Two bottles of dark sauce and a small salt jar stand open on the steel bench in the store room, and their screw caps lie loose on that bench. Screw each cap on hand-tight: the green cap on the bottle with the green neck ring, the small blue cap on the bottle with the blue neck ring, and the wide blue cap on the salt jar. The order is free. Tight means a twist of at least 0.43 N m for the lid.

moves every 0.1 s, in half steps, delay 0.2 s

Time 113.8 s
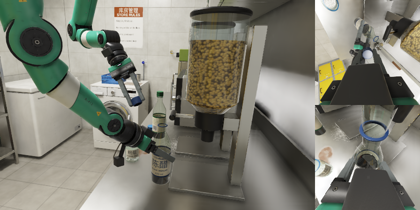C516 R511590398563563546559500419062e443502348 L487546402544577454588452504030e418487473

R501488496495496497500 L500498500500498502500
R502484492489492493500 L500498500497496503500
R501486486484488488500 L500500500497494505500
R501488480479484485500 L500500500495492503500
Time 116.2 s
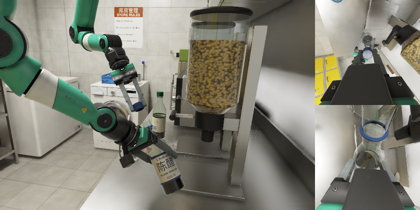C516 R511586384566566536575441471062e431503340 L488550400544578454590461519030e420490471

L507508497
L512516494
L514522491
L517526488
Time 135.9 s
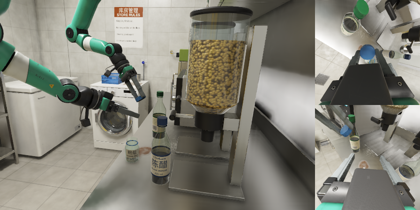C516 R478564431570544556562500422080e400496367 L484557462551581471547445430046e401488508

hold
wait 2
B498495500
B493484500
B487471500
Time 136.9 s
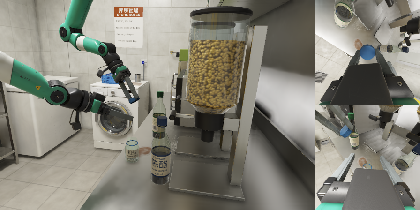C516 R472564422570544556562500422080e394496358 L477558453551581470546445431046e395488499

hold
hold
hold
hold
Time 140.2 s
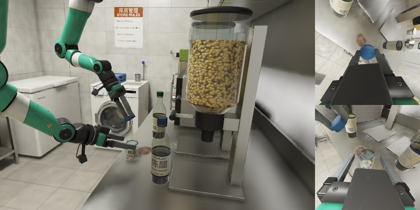C516 R478595425570543557563500422080e405521367 L474576449551581471547445430046e392507494

R524536520
R515524514
R512514509
R505508503
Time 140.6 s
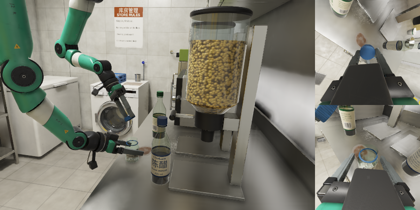C516 R483602429570543557563500422080e416522375 L474576448551581471546445430046e392507494

hold
hold
R500500500500500500460
R500500500500500500460
R500500500500500500460
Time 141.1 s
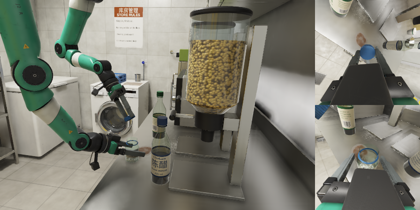C516 R484603430570544556563500422080e420521378 L474576448551581470546445430046e392507494

R500500500500500500460
R500500500500500500460
R500500500500500500490
R500500500500500500490
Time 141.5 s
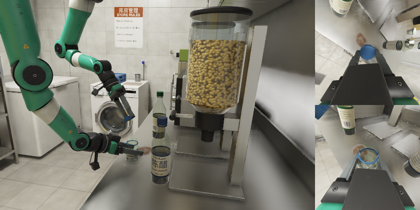C516 R484603430570544556563500422056e420521378 L474576448551581470546445430046e392507494

R500500500500500500490
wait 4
R500498500 L499498498495496503500
R500494500 L497498493490490506500
R500490500495498497500 L494496488483480510500
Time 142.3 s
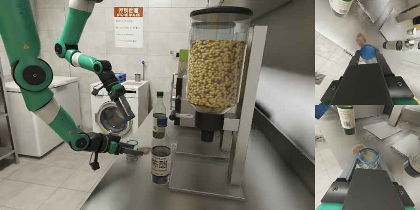C516 R484603430570544556563500422055e420521378 L474576448551581470547445431046e392507494

R500486500489494493500 L493492484476470515500
R502484500484490488500 L490490479469462519500
R500484498477486482500 L489488477464456524500
R502488499472484479500 L487488475463454526500
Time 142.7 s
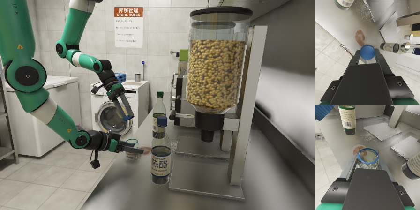C516 R484601430570545556565493425055e416522375 L473575446549581467563441449046e393507497

R500492498469482476500 L485488474463452528500
R502494499469480476500 L484488474463452528500
R500494498469480476500 L483488476465454529500
R500492498469482476500 L487494476469460528500
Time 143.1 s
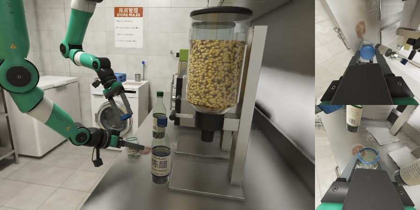C516 R485599430570545556570473434055e414522373 L471573442546581463581445480046e395507500

R500492498470482477500 L490500479474466525500
R502494499473484482500 L498506481481474518500
R500496498479488485500 L502512484489484512500
R500496498486492491500 L505514487495492505500
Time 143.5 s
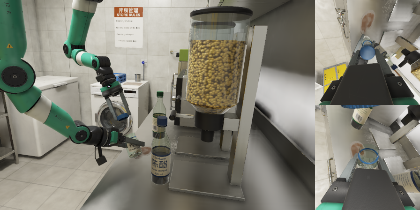C516 R485598429570546555571449452055e412522372 L468572437542581459591460513046e399507502

R500498498491494494500 L506512491
R500498500 L503508495
hold
hold
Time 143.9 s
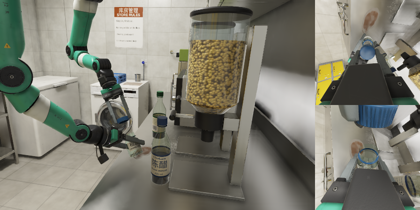C516 R485598429570546555571442459055e411522371 L469574435542581458591462518046e401509502

hold
hold
hold
hold
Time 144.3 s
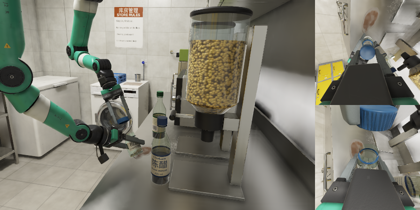C516 R485598429570546555571442459055e411522371 L469575435542581458591462517046e402509502

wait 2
L502504499
L505510495
L510518492
L513524489
L516528485
L518530484
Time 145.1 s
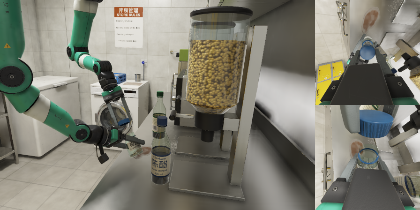C516 R485598429570546555571442459055e411522371 L470577434542581458591462517046e402510501

L516530485
L514526485
L511522486
L510520490
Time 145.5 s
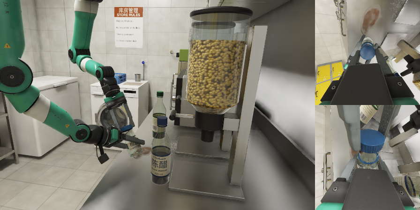C516 R485598429570546555571442459055e411522371 L473582431542581458591462517046e406513498

L508516494
L505510495
hold
L502502499
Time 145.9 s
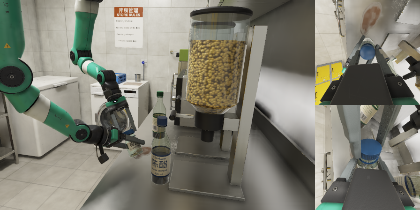C516 R485598429570546555571442459055e411522371 L475586429542581458591462517046e408514495

hold
hold
hold
L500504498
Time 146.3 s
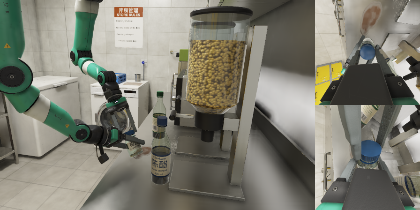C516 R485598429570546555571442459055e411522371 L476586429542581458591462517046e409515495

L503506497
L503506497
L504504499
L504504499506512493500
L504504499516528485500
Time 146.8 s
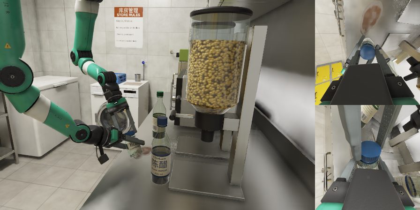C516 R485598429569547555571442459055e411522371 L476587429541581458591462517046e409515494

L502504499530554470500
L502504499540578458500
L503504497551596450500
L503504497553602447500
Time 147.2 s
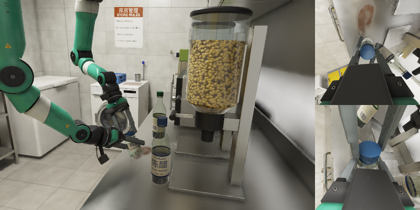C516 R485598429570546555571442459055e412522372 L476587429542581458584448484046e409515495

L503502497556606445500
L503502497556606445500
R502496500 L503504497556606445500
L503504497554606445500
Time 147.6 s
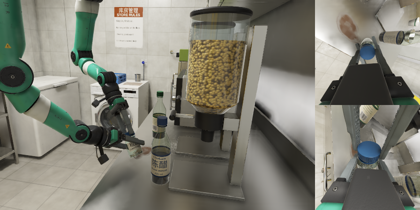C516 R484598429569546555571442459055e411522371 L476587429542581459533444424046e410515495

L502504499554608445500
L502504499556608445500
L502504499556608445500
L500504500556606445500
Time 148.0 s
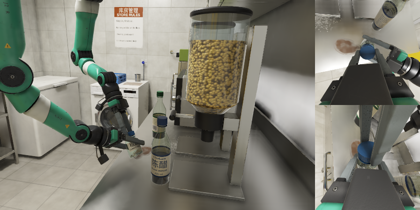C516 R485598429570547555571442459055e411522371 L476587429542581458459476412046e410515494

L500504500556606445500
L500504500556608445500
L500504500556608445500
L500504500556608445500
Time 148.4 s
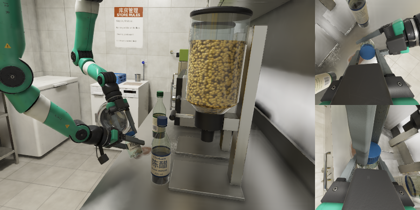C516 R485598429570546555571442459055e411522371 L476587429542581458412524459046e410515494

L500504500556606445500
L500504500556606445500
L500504500555606447500
L500504502553604449500
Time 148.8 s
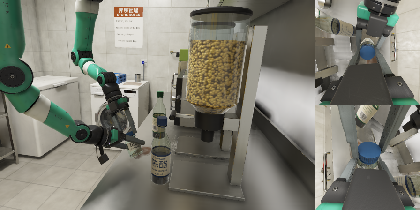C516 R485598429570546555571442459055e411522371 L476587429542581458424556532046e410515495

L500504500548594452500
L500504500542582458500
L500504502534566467500
L500506502528552476500
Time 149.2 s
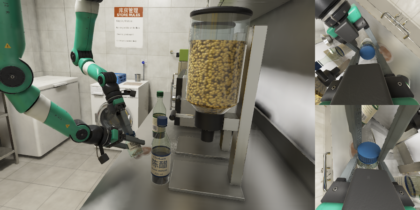C516 R485598429570546555570442459055e411522371 L476587428542580458471556578046e410515494

L497506503521536482500
L495506505515524489500
L495506505510514494500
hold
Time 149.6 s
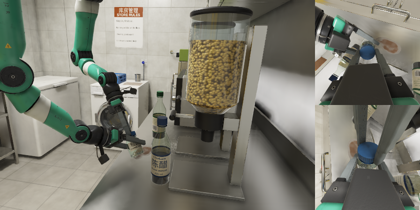C516 R486597429571545554569441458055e412522372 L477587428542580458504545589046e410515494

hold
hold
L494506507506506499514
hold
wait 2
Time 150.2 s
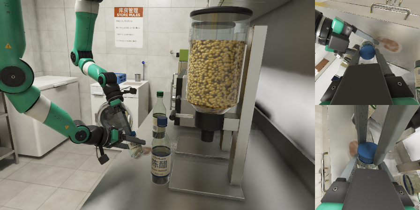C516 R486597428571545554569441458055e412522372 L477587428542580457506544589048e410515494

L498496501
L495490505
L491478514500498500500
R500500500503502503500 L492464527499494498500
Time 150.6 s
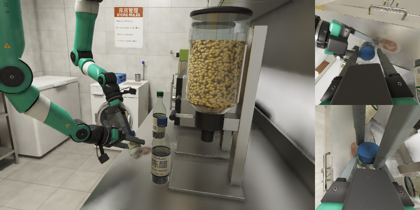C516 R485597429570546555571442459055e411522371 L476588429542581458508543590060e410515494

R500502500507506506500 L500454543495484495500
R500504500514510509500 L515448559494472490500
R500504502519512515500 L529450570491462488500
R500504502527516518500 L538456575491458486500
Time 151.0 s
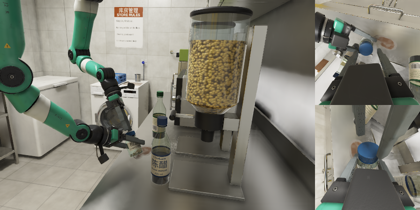C516 R485598429570546555571445456055e412522372 L475581435546579460503544590060e402511497

R498506501531520524500 L536468566493462486500
R498508500535522525500 L526480547496472491500
R500508502535520525500 L516488528497484493520
R500506502535520525500
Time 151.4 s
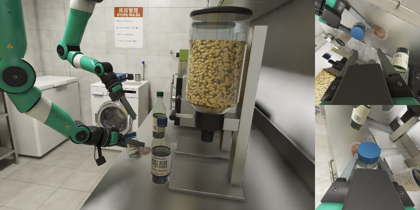C516 R484599430570545555571463440055e413522373 L481573447560573469485549586060e392507493

R500506502531518524500
R498510501528516521500
R500512502521512515500
R500516500514508511500
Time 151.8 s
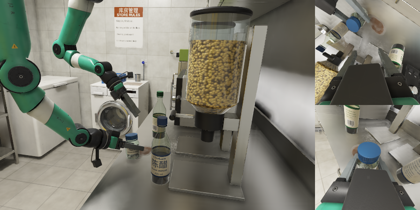C516 R484600430570544556567486427055e415522374 L482572449563572471482550585074e391507491

R500514500506504508500
R500512500
hold
R500504500500500500500
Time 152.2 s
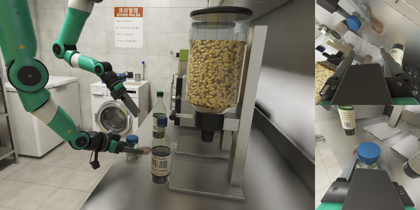C516 R484603430570544556563500422055e419522378 L482572449563572471482550585080e391507491

hold
hold
hold
R500502500500500500525
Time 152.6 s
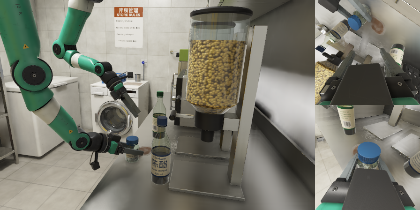C516 R484603430570544557563500422055e420521378 L482572449563572471482550585080e391507491

hold
hold
R500500500 L500500502
hold
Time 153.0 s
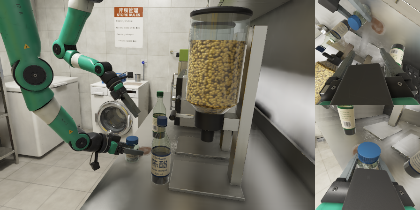C516 R484603430570544557563500422060e420521379 L482572449563572471482550585080e391507491

hold
hold
R497498497
R490494491
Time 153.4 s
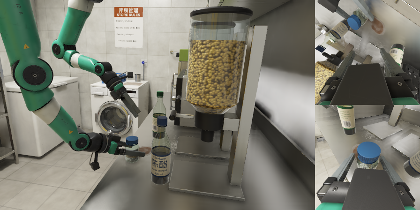C516 R484603430570544557563500422080e420521378 L482572449563572471482550585080e391507491

R481488485
R472478477
R466464472
R459450466
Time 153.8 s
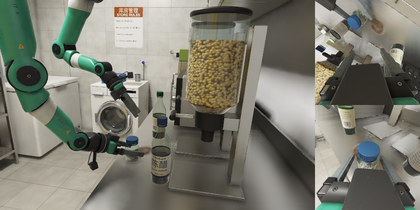C516 R482602428570544557563500422080e414522373 L482572449563572471482550585080e391507490

R455440463500500500500
R453434463498500501500
R453442463494500507500
R455456465491500512500
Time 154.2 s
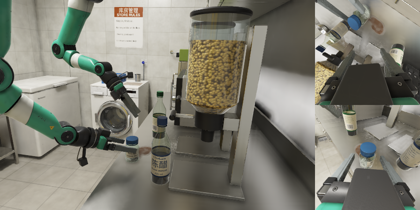C516 R474593422569545556563500422080e398519361 L482572449563572471482550585080e391507490

R460476468488500516500
R467492474488500516500
R477500482491500512500
R488502489494500507500
